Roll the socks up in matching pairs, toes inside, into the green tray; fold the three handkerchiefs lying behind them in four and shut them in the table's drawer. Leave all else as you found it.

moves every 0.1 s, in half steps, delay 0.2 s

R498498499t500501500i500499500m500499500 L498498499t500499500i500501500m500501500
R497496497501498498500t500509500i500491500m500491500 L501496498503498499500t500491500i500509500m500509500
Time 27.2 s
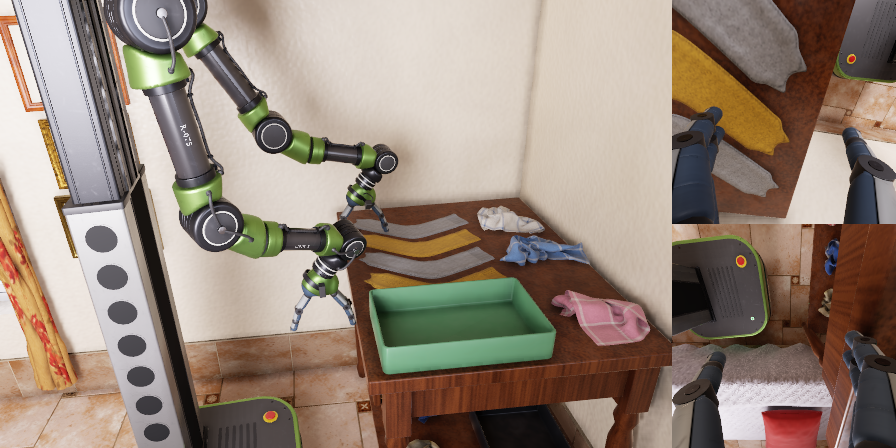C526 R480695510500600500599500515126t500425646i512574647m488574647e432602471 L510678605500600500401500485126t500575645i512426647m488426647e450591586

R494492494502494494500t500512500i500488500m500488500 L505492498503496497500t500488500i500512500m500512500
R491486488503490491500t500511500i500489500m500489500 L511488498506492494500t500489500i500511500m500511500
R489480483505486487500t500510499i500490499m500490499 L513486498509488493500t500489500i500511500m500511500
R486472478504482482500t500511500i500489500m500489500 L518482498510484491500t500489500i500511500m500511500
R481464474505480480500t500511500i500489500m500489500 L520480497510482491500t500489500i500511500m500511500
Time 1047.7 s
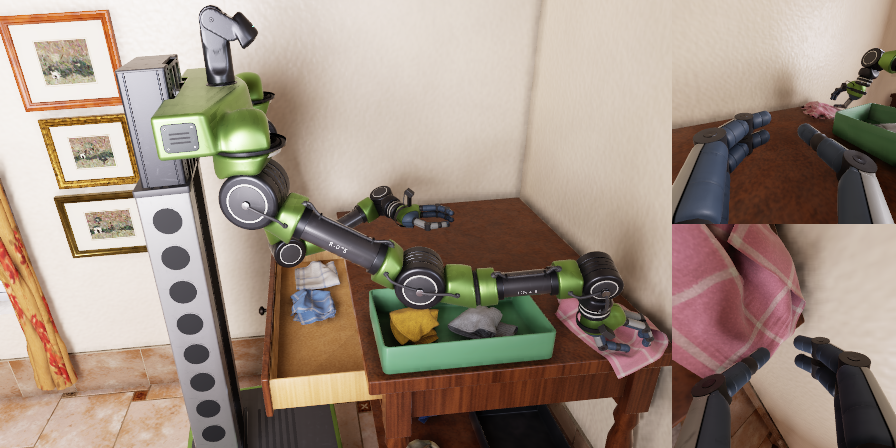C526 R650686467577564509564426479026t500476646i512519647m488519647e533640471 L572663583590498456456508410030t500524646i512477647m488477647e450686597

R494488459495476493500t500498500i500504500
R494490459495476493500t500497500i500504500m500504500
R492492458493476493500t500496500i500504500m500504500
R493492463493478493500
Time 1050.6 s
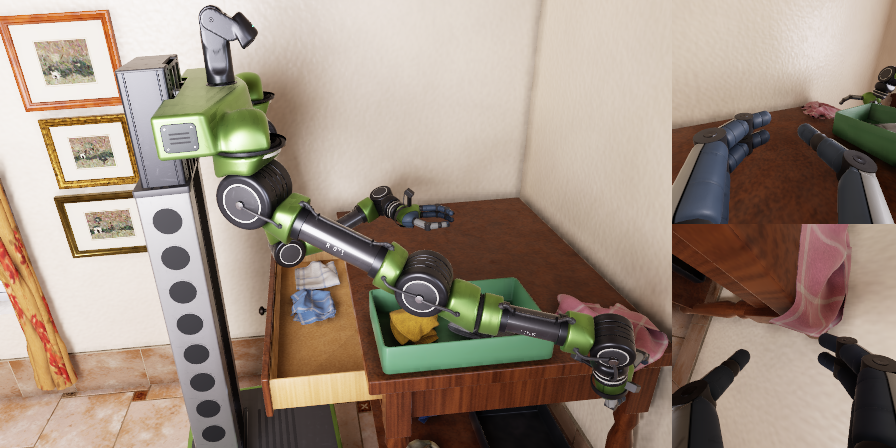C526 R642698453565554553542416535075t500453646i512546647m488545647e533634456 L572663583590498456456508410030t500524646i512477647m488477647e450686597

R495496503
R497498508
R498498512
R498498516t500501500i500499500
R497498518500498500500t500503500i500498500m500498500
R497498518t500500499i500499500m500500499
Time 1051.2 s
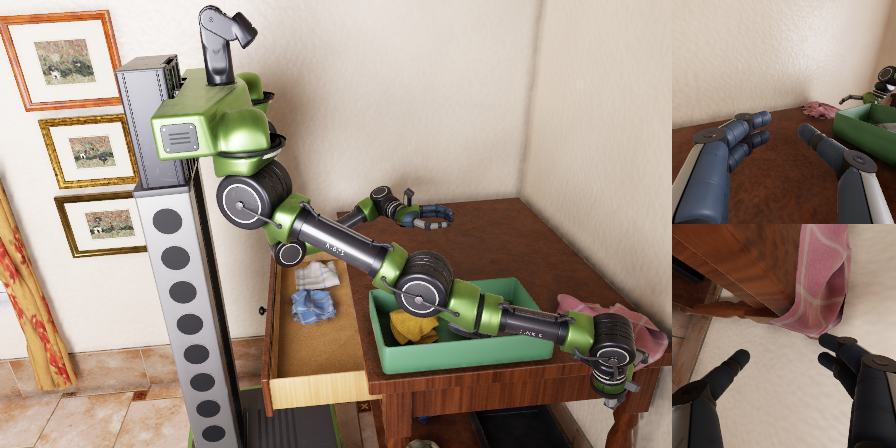C526 R642698453565554553542416535075t500453646i512546647m488545647e533634456 L572663583590498456456508410030t500524646i512477647m488477647e450686597

R498498516502498498500t500500499
R500498516t500499500
R498498516
R499498518t500501501m500499501
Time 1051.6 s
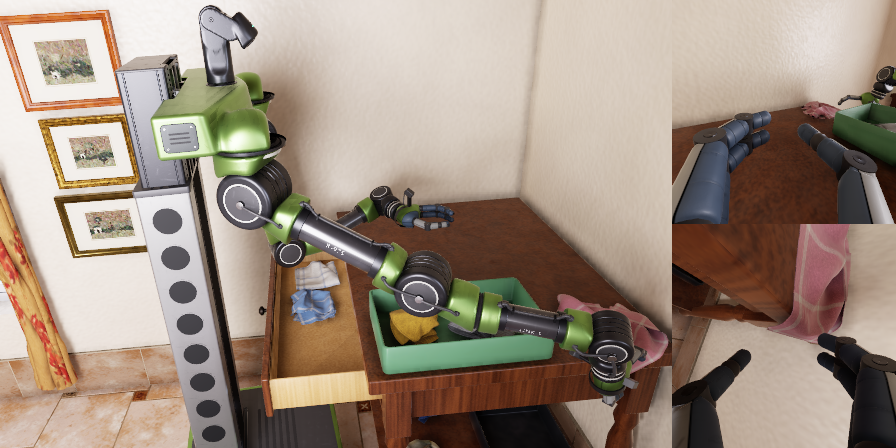C526 R643698456565554554541416535074t500454645i512545647m488545646e533635457 L572663583590498456456508410030t500524646i512477647m488477647e450686597

R497498518500498500500t500501500
R499498518t500501500i500499500m500499500
R499498518500498498500t500503500i500498500m500497500
R499498518t500501500i500499500m500499500
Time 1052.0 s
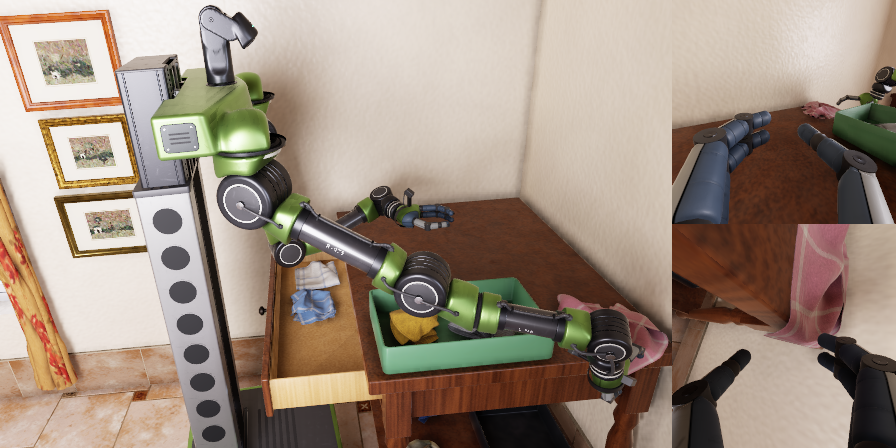C526 R643698458565553554541415534073t500454646i512545647m488545647e533636458 L572663583590498456456508410030t500524646i512477647m488477647e450686597

R499498518500498498500
R498498516i500499500
R500496516502498498500
R500496516502498498500t500501500i500498500m500499500
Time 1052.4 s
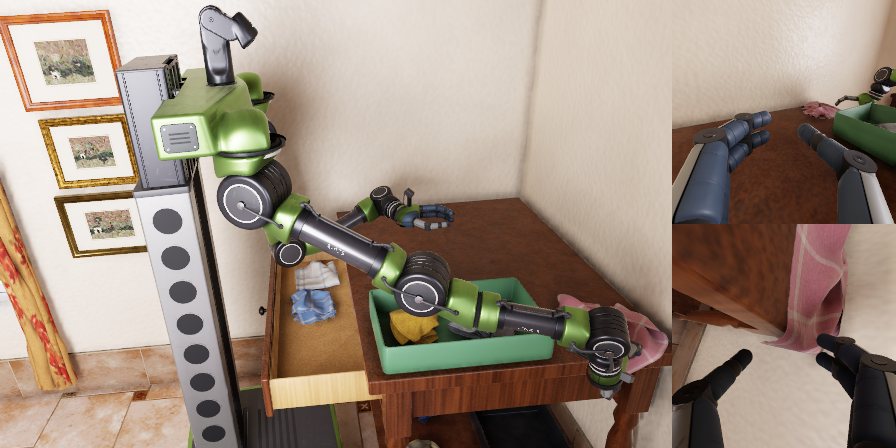C526 R643698461564553555540415535070t500456646i512544647m488543647e533637460 L572663583590498456456508410030t500524646i512477647m488477647e450686597

R500496516t500504500i500498500m500497500
R500496516500498498500t500501500i500499500m500499500
R500496516500498498500t500504500i500496500m500497500
R498496516502496498500t500501500i500499500m500499500
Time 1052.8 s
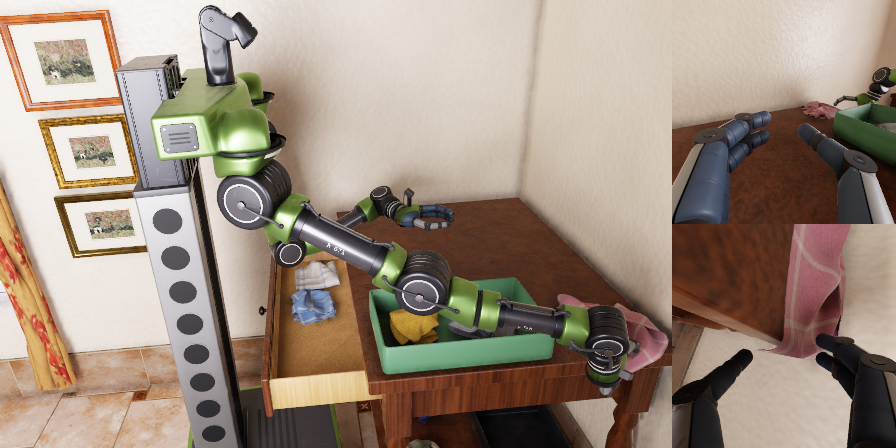C526 R644698463564552556539415534069t500457646i512542647m488543647e533636460 L572663583590498456456508410030t500524646i512477647m488477647e450686597

R498494512t500507499i500495499m500495499
R497490508t500501500i500499500m500499500
R497486506500498498500t500508499i500494499m500494499
R495484503t500501500i500499500m500499500
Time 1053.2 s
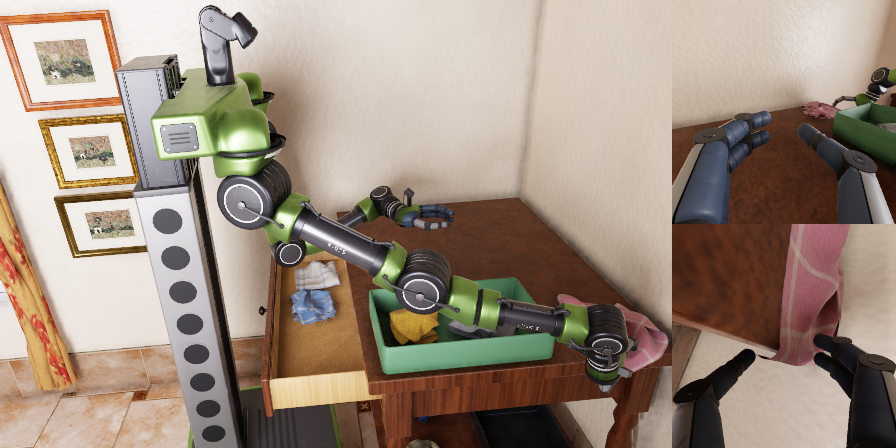C526 R644698465564551558538414534063t500460646i512540647m488540647e533636461 L572663583590498456456508410030t500524646i512477647m488477647e450686597

R496482501500498498500t500507499i500495499m500495499
R496482501t500501500i500499500m500499500
R496480499t500505500i500496500m500496500
R496478499t500501501i500500501m500500501
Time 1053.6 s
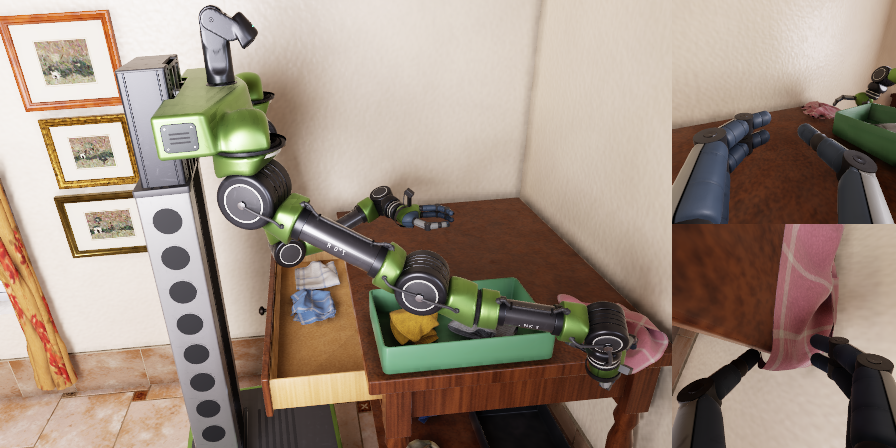C526 R644696466563551558537414534054t500465645i512536646m488537646e533637461 L572663583590498456456508410030t500524646i512477647m488477647e450686597

R496476499t500509499i500495500m500495500
R496498501t500519495i500489498m500488498
Rt500525492i500481496m500481496
Rt500523493i500482496m500482496
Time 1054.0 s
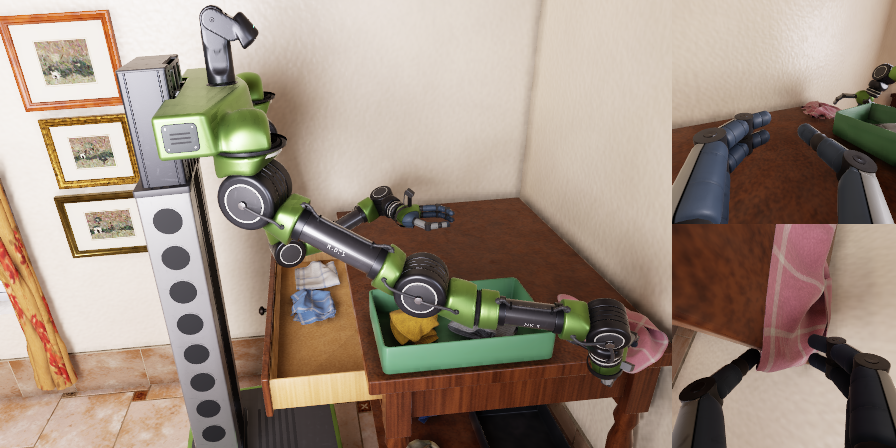C526 R644694465564550559536413534050t500467646i512534646m488534646e532638461 L572663583590498456456508410030t500524646i512477647m488477647e450686597

Rt500519494i500486497m500486497
Rt500514496i500489498m500489498
Rt500512497i500491499m500491499
R496494512t500478507i500517505m500517505
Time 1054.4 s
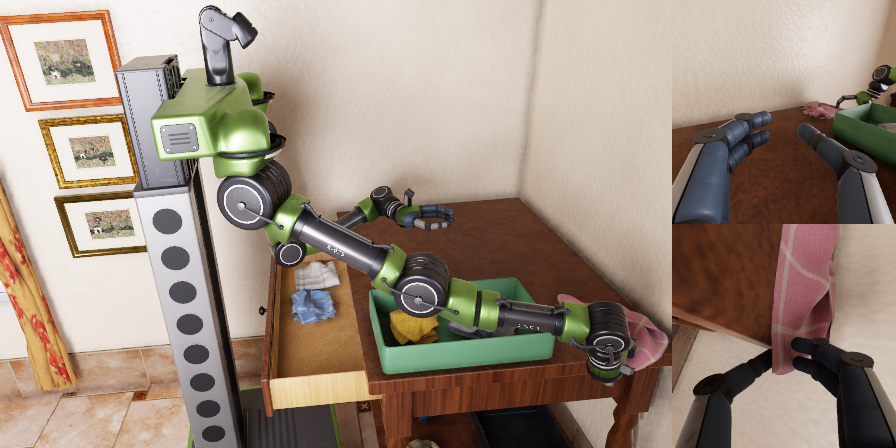C526 R644696464564551558537414535010t500487640i512514643m488514642e532638461 L572663583590498456456508411030t500524646i512477647m488477647e450686597

Rt500468507i500525505m500523505
Rt500464506
Rt500474501i500511501m500511501
Ri500503500
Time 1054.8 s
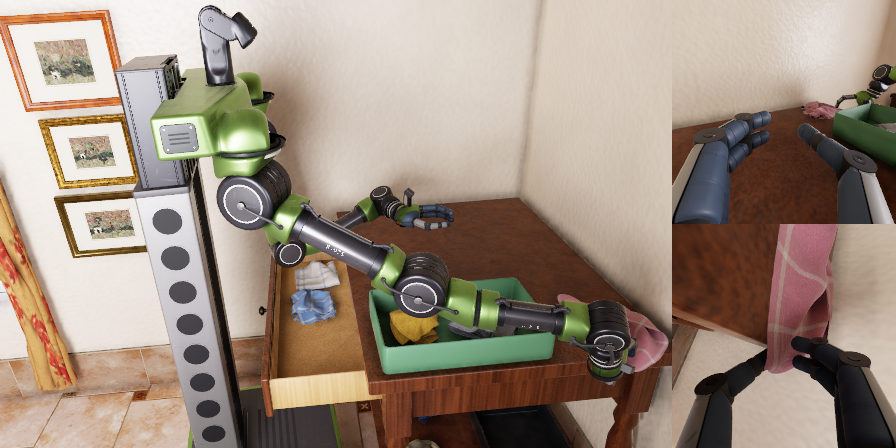C526 R644695465564550558536414535028t500476645i512522646m488521646e532638461 L572663583590498456456508410030t500524646i512477647m488477647e450686597

Rt500496499
Rt500510500
Rt500514500
Rt500512500
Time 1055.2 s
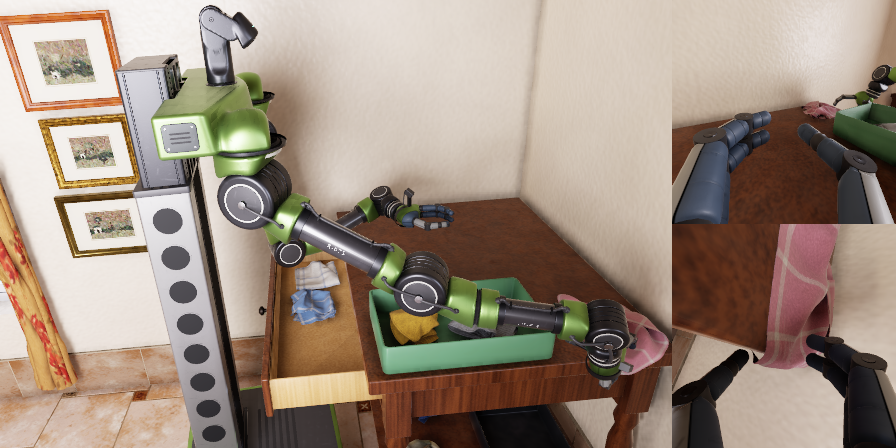C526 R644695466563550559537414534064t500452646i512532647m488532647e533638461 L572663583590498456456508410030t500524646i512477647m488477647e450686597

hold
Rt500504500
Rt500504499
Rt500504499
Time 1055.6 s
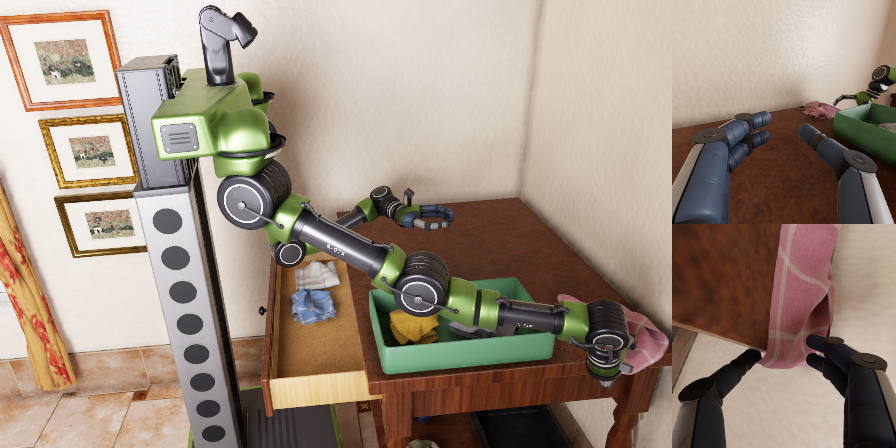C526 R644696466563550559537414534051t500464646i512532647m488532647e533638461 L572663583590498456456508410030t500524646i512477647m488477647e450686597

Rt500505499
hold
Rt500505499
Rt500506499
R498492500
R498490498
R499484496t500507499
R499478496
R496478497t500501500
R498476500t500497501
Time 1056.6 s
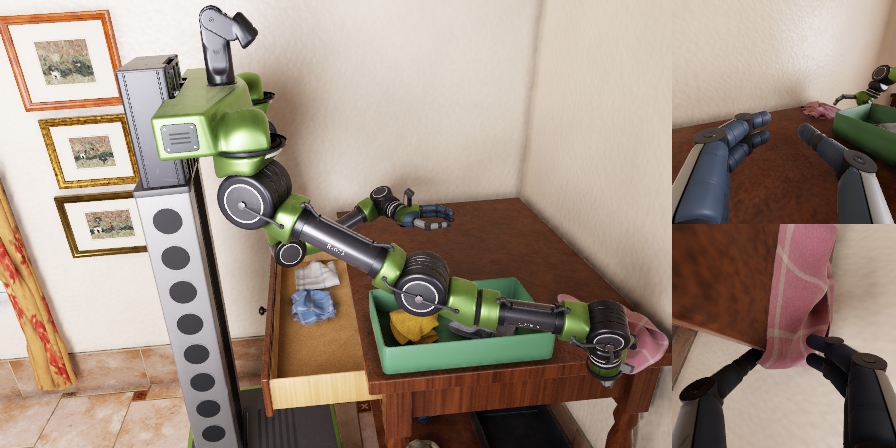C526 R645695465564550559536413534047t500468645i512532647m488532647e533637461 L572663583590498456456508410030t500524646i512477647m488477647e450686597

R500474500t500496501
R500474500
R500474500
R498478502
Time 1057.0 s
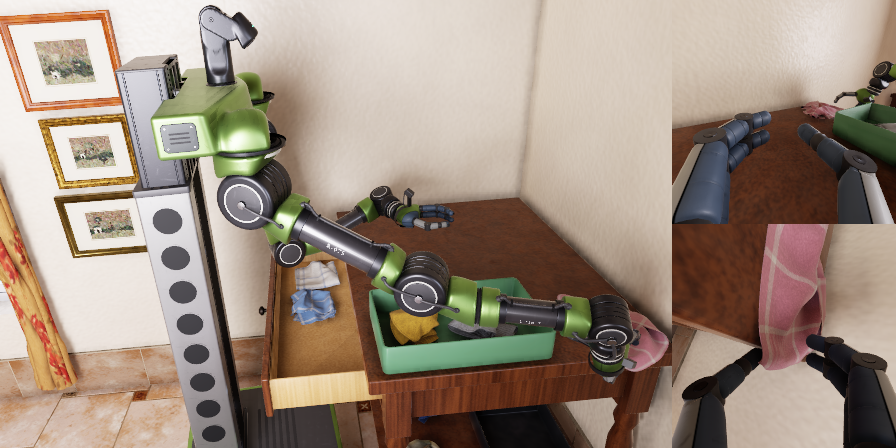C526 R645691465563550559537414534047t500468646i512532647m488532647e533637461 L572663583590498456456508410030t500524646i512477647m488477647e450686597

R498484502
R498490502
R498494502
hold
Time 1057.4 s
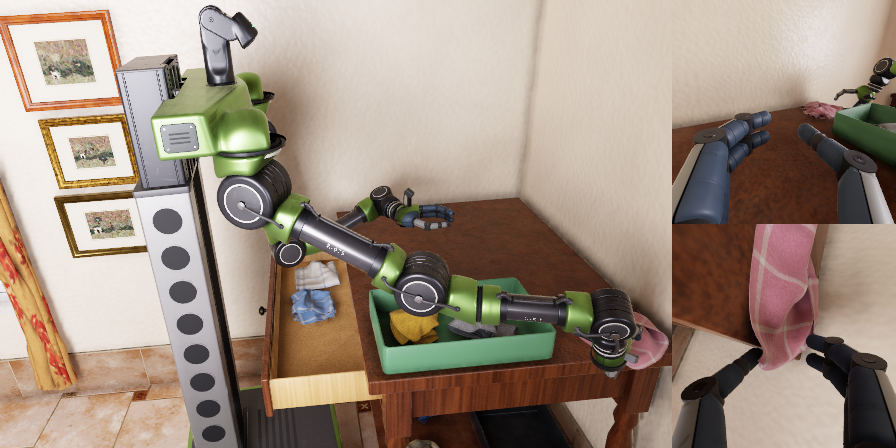C526 R645688465563550559537414534048t500467646i512532647m488532647e533637461 L572663583590498456456508410030t500524646i512477647m488477647e450686597

hold
hold
hold
R496496501
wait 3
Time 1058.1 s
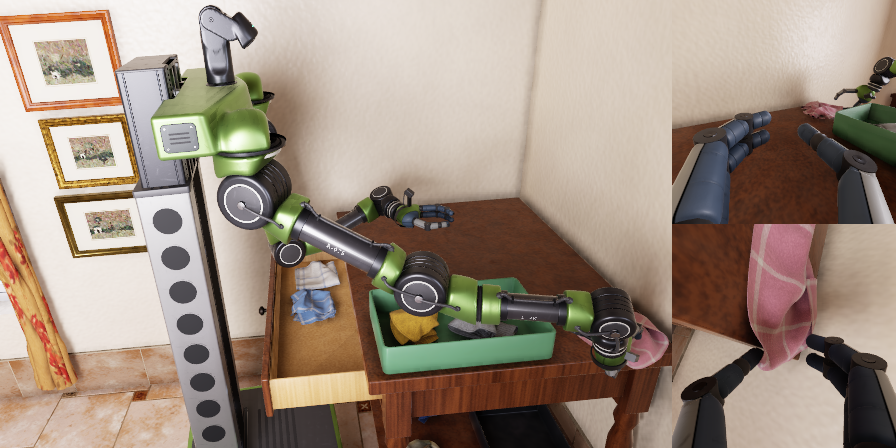C526 R645688465563550559537414534048t500467646i512532647m488532647e533637461 L572663583590498456456508410030t500524646i512477647m488477647e450686597

R496498501t500501500i500499500m500499500
R494502499t500507499i500495499m500495499
R494504499t500504500i500496500m500496500
R494504499t500505500i500495500m500495500
R494504499t500504500i500495500m500496500
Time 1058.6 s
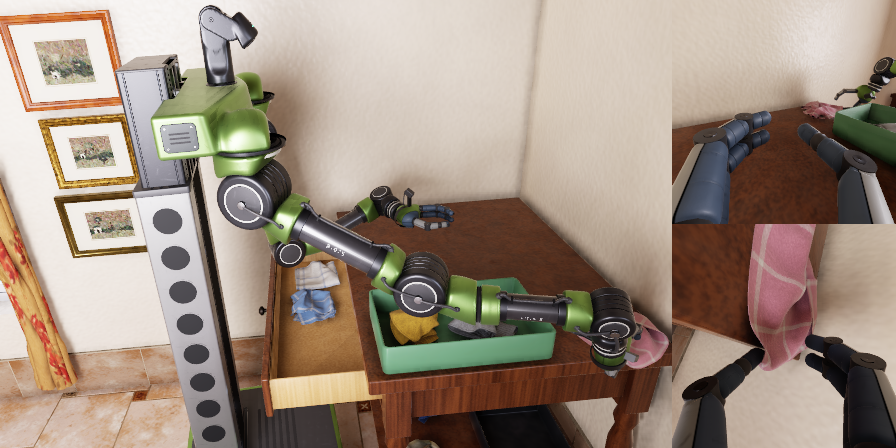C526 R645688465563550559537414534043t500470645i512530646m488530646e532638461 L572663583590498456456508410030t500524646i512477647m488477647e450686597

R494504499t500505500i500495500m500495500
R494504497t500505500i500495500m500495500
R496504497t500505500i500495500m500495500
R496506497t500504500i500495500m500495500
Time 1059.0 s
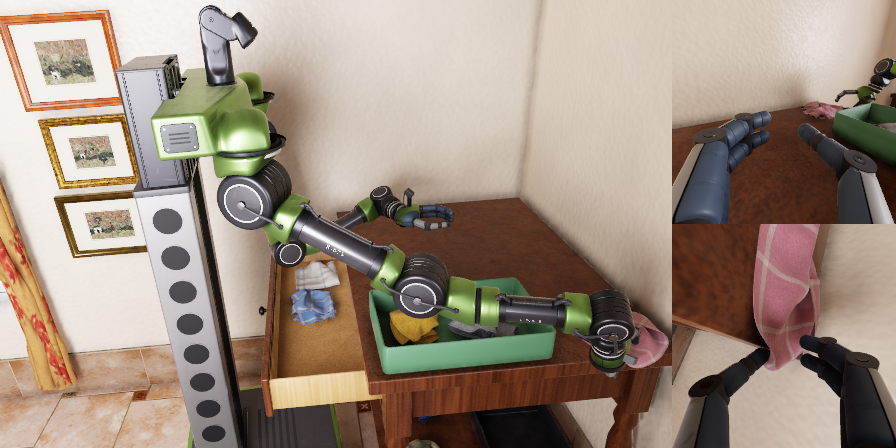C526 R644689464563550559537414534032t500475645i512525647m488525646e532638461 L572663583590498456456508410030t500524646i512477647m488477647e450686597

R498506500t500504499i500497499m500497499
R496506499t500514495i500489497m500490497
R498504500t500504500i500495500m500496500
R498504500t500502501
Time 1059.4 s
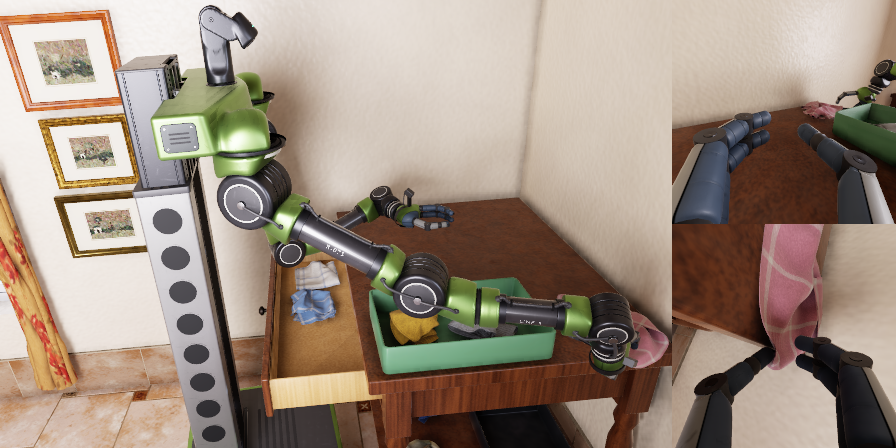C526 R644690464563550559537414534022t500481645i512520646m488519646e532638460 L572663583590498456456508410030t500524646i512477647m488477647e450686597

R498504500t500499503i500498502m500499502
R496504499t500502501i500497501m500497501
R496504499t500504500i500495500m500496500
R496504499t500505500i500494500m500495500
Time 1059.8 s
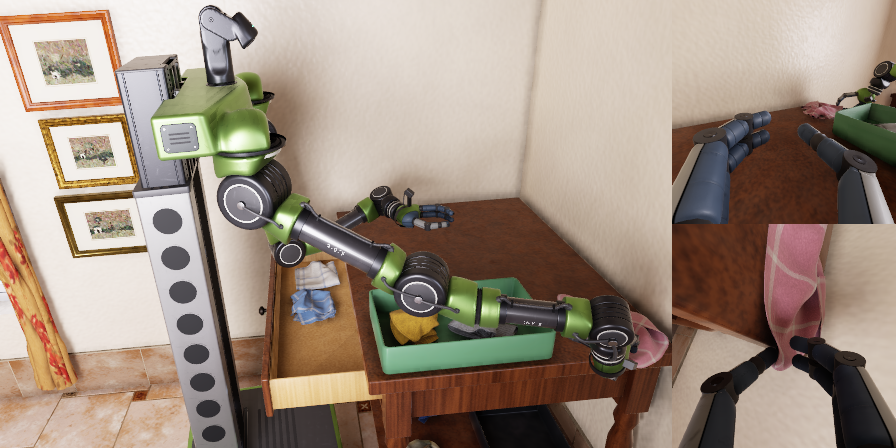C526 R644692464563550559537414534012t500485645i512514647m488515647e533637460 L572663583590498456456508410030t500524646i512477647m488477647e450686597

R496504499t500505500i500494500m500495500
Rt500505500i500495500m500495500
Rt500505500i500494500m500495500
Rt500505500i500494500m500494500
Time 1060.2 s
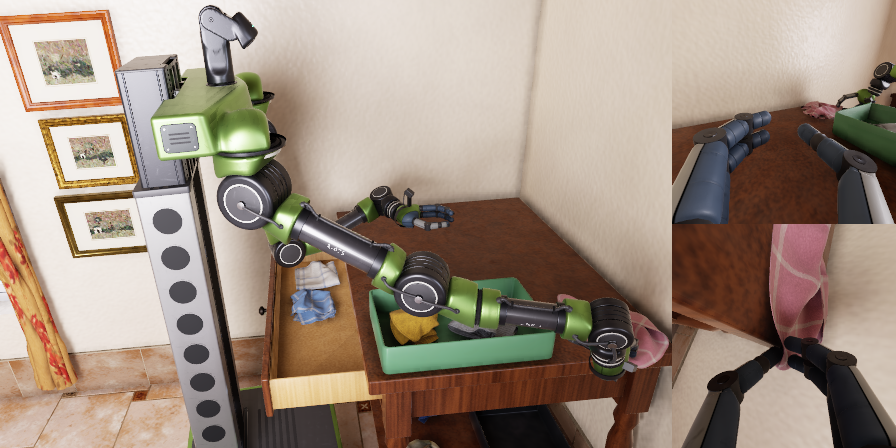C526 R644693463563550559537414534002t500490646i512508647m488510647e533637460 L572663583590498456456508410030t500524646i512477647m488477647e450686597

Rt500506500i500494500m500494500
Rt500507499i500495499m500494499
Rt500509496i500492496m500493497
Rt500522487i500481490m500482491
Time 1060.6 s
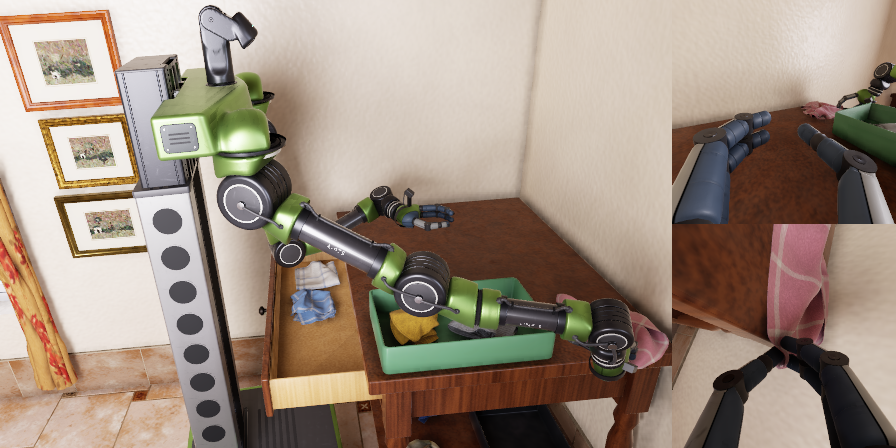C526 R644693463563550559537414534000t500493647i512505648m488507648e533637460 L572663583590498456456508410030t500524646i512477647m488477647e450686597

Rt500532479i500473484m500474485
Rt500534477i500472483m500472484
Rm500473484
Ri500474484
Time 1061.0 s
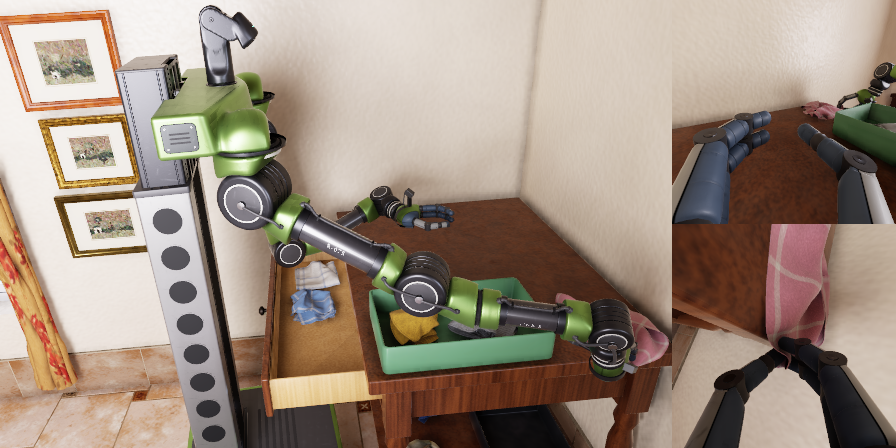C526 R644693463563550559537414534000t500495646i512502647m488505647e533637460 L572663583590498456456508410030t500524646i512477647m488477647e450686597

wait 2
R495486505
R495476505
R495462507
R495452507t500530480i500476486m500475486
R492446511t500525485i500480489m500479489
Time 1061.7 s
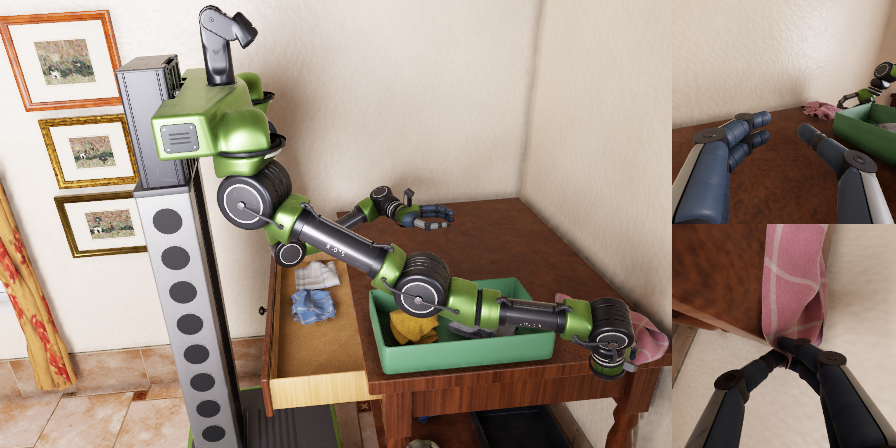C526 R644692463563550559537414534000t500495646i512502647m488505647e532638460 L572663583590498456456508410030t500524646i512477647m488477647e450686597

R490440515t500520489i500485492m500484492
R487434520502500498500t500517491i500487493m500486493
R486428528505500495500
R480428539507500493500
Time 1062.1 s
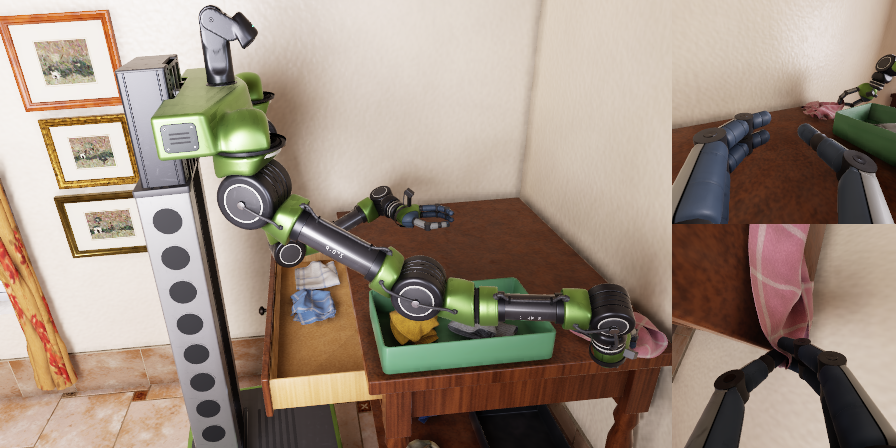C526 R644685465563550559537414534000t500495646i512502647m488505647e531640461 L572663583590498456456508410030t500524646i512477647m488477647e450686597

R477430547507502493500
R473432557507502493500
R472434563507502493500t500520489i500484492m500483492
R470438564507502493500t500519490i500485493m500484493
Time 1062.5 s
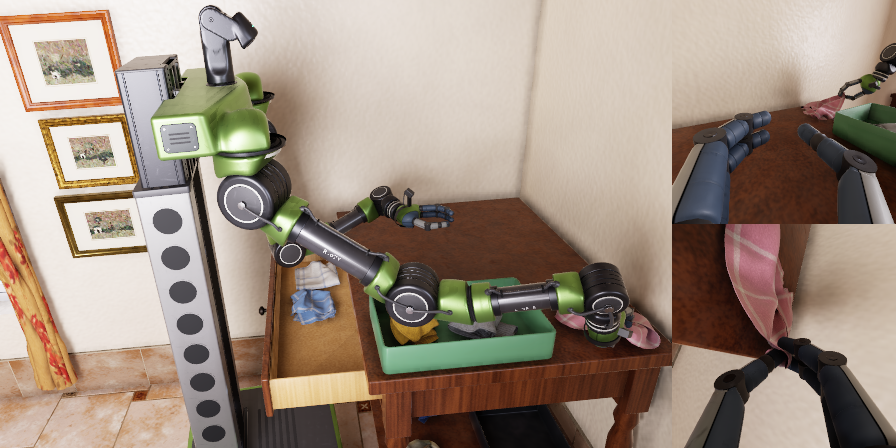C526 R641674469565547560535412532000t500494646i512502647m488505647e528646463 L572663583590498456456508410030t500524646i512477647m488477647e450686597

R470440566507502493500t500517491i500487493m500486493
R470442566507502493500
R470446564507500493500
R472448567507500493500
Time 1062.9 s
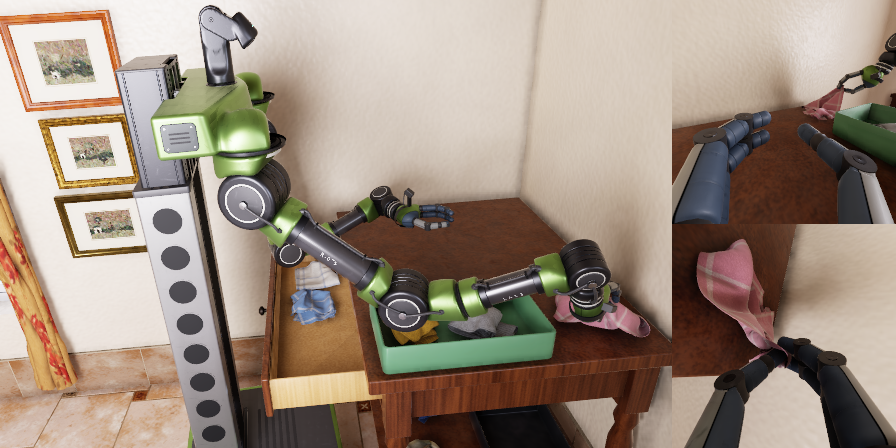C526 R637664479568543560532410528000t500494646i512502647m488505647e525652468 L572663583590498456456508410030t500524646i512477647m488477647e450686597

R472448567507500491500
R472448569507502491500
R469450570507502491500i500487494
R469452570507502493500
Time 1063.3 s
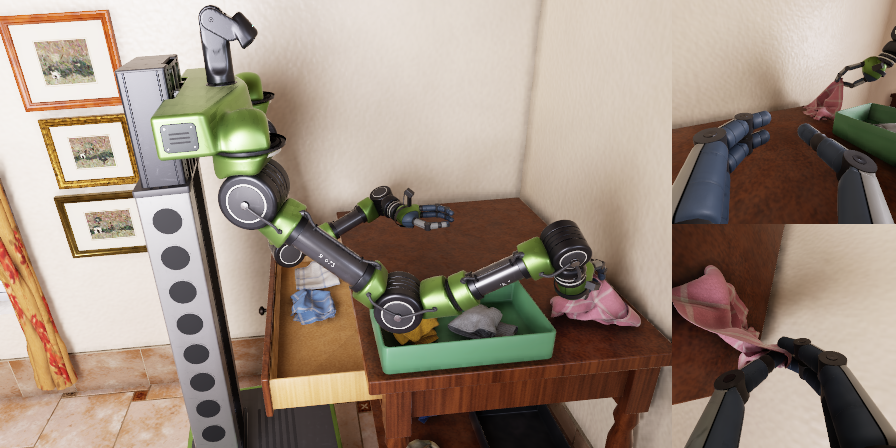C526 R633656489570538561529408525000t500494646i512502647m488505647e522655472 L572663583590498456456508410030t500524646i512477647m488477647e450686597

R469454572505502493500
R469458572505502493500
R469458574505502493500
R469462574507500493500
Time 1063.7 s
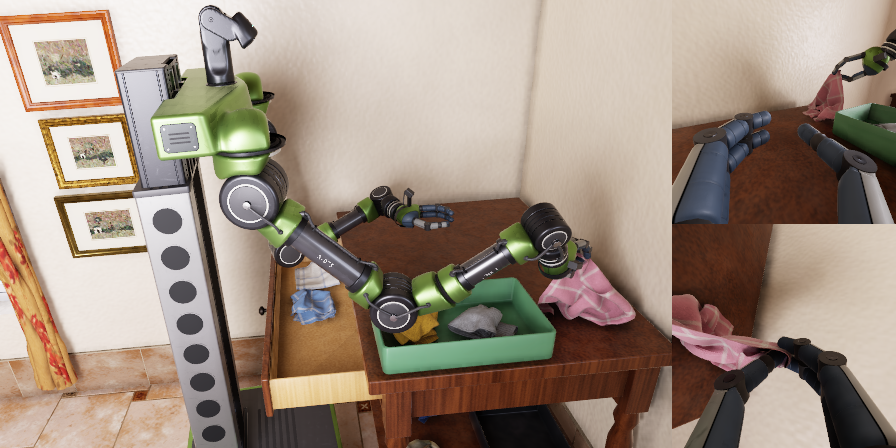C526 R629649500572533561525406521000t500494646i512502647m488505647e520659476 L572663583590498456456508410030t500524646i512477647m488477647e450686597

R468466576507500493500m500486494
R468470576507500491500
R468472576507500491500
R466474576507500491500
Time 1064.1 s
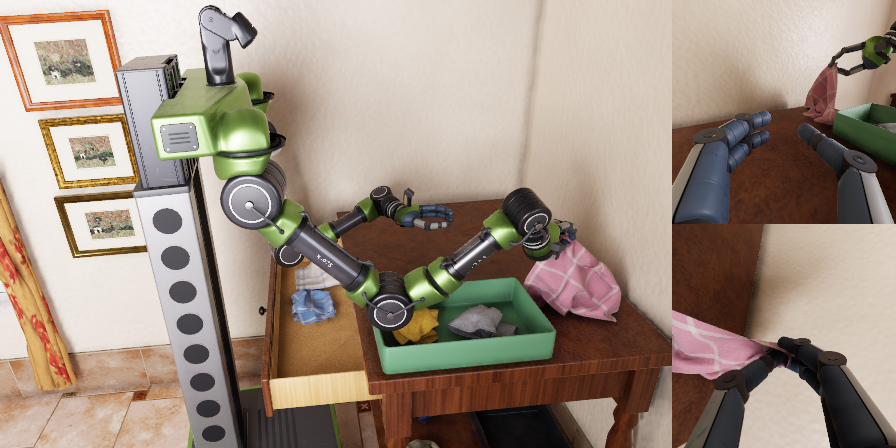C526 R625643511574528561522404518000t500494646i512502647m488505647e518661482 L572663583590498456456508410030t500524646i512477647m488477647e450686597

R466476576507500493500
R469478572505500493500
R470484568505500495500
R473486561505500495500
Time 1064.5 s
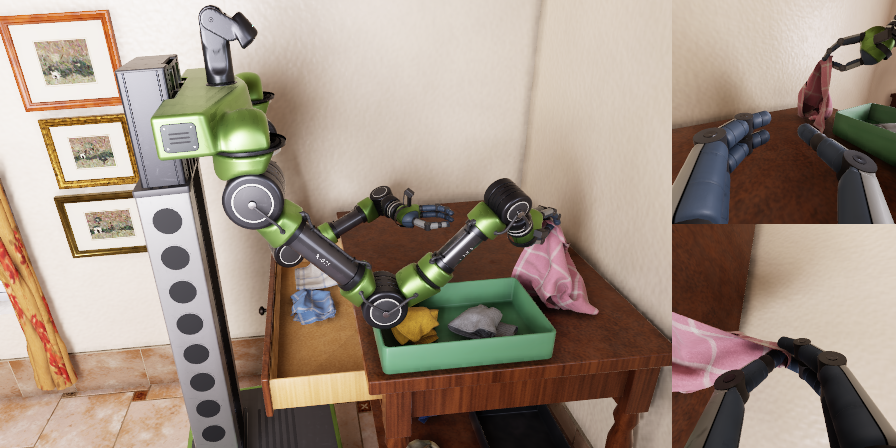C526 R620639523575523562518403515000t500494646i512502647m488505647e515664487 L572663583590498456456508410030t500524646i512477647m488477647e450686597

R476494555505500495500
R481500546
R505504493500500500500
hold
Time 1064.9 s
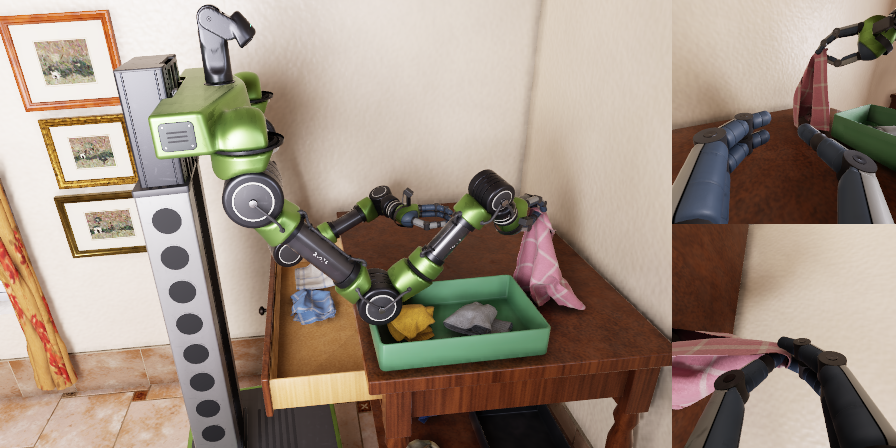C526 R616635533576519562514402512000t500494646i512502647m488505647e513665491 L571663584590498456456508410030t500524646i512477647m488477647e450686597

R503502492
hold
hold
R503500496
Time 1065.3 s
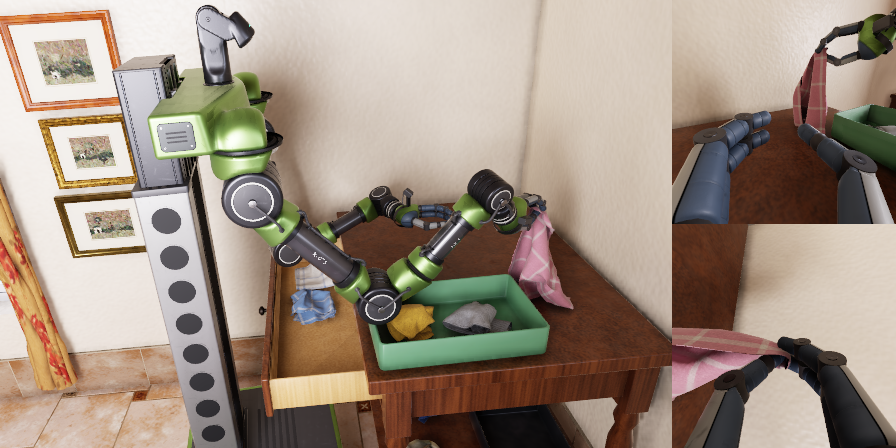C526 R616635533576519562514402512000t500494646i512502647m488505647e513665491 L571663584590498456456508410030t500524646i512477647m488477647e450686597

R503492496
R503486496
R505480497
hold
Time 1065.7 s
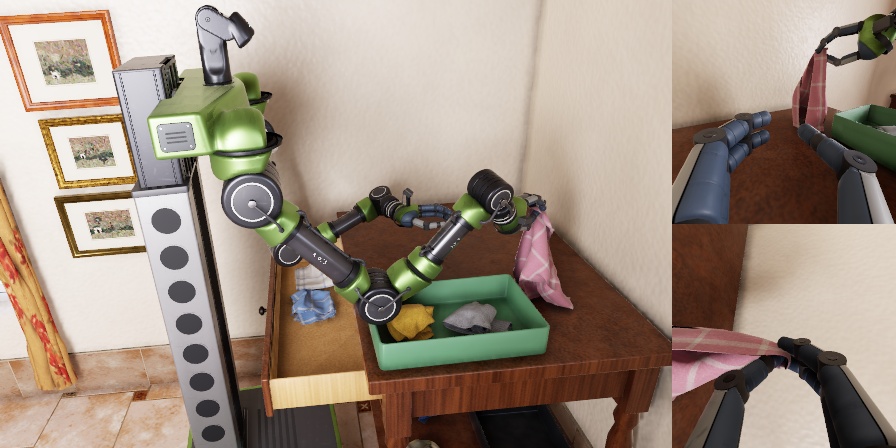C526 R616635533576519562514402512000t500494646i512502647m488505647e513665491 L571663584590498456456508410030t500524646i512477647m488477647e451686597

hold
hold
hold
hold
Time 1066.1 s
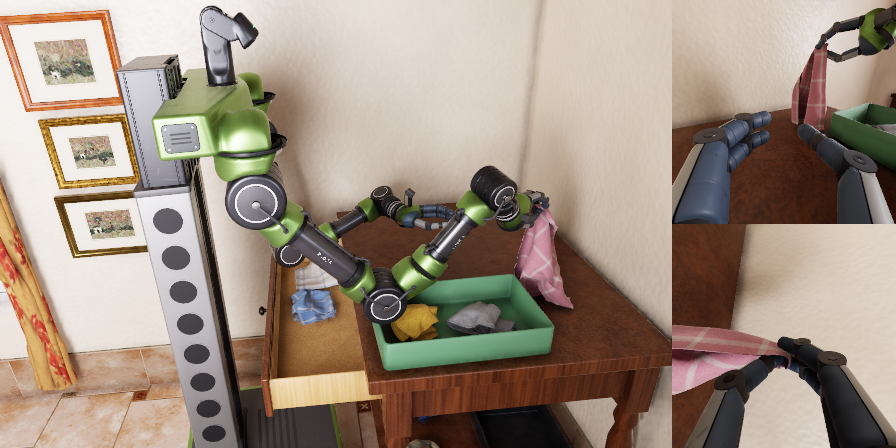C526 R617633532576519562514402512000t500494646i512502647m488505647e515664491 L572663583590498456456508410030t500524646i512477647m488477647e451687597

hold
hold
hold
hold
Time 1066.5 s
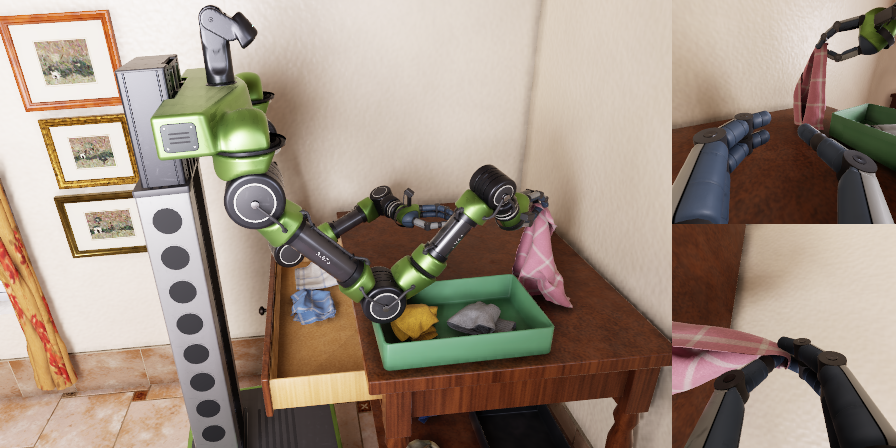C526 R617632532576519562514402512000t500494646i512502647m488505647e515664491 L572663583590498456456508410030t500524646i512477647m488477647e450686597

hold
hold
hold
hold
